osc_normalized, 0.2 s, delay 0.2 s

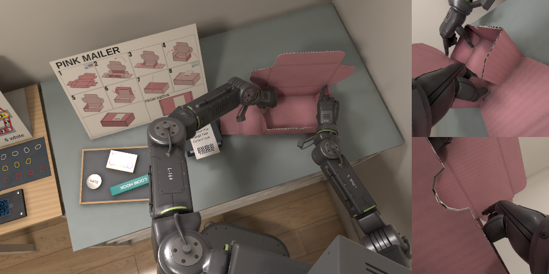R 637 -83 858, 70 -15 -70, 70 32 64, 60, tips 26 -10 103, 13 89 104, 5 37 62, -8 34 56, -18 33 50. L 597 102 817, 24 3 -97, -23 97 -3, 0, tips 18 -39 103, 17 -48 106, 4 -43 104, -10 -39 101, -22 -40 91. Base. Camera 110 186 1888, 29 7 -95, 25 -97 0

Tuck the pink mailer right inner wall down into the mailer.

[0.011, -0.028, 0.009, -0.001, -0.006, -0.009, -0.46, -0.023, -0.004, -0.005, 0.000, 0.000, 0.000, 0.000, 0.000, 0.000, 0.000, 0.000, 0.000, 0.000, 0.000, 0.000, 0.002, 0.000, -0.002, 0.000, 0.000, 0.000, 0.99, 0.000, 0.000, 0.000, 0.000, 0.000, 0.000, 0.000, 0.000, 0.000, 0.000, 0.000, 0.000, 0.000, 0.000, 0.000, 0.000, 0.000, 0.000]
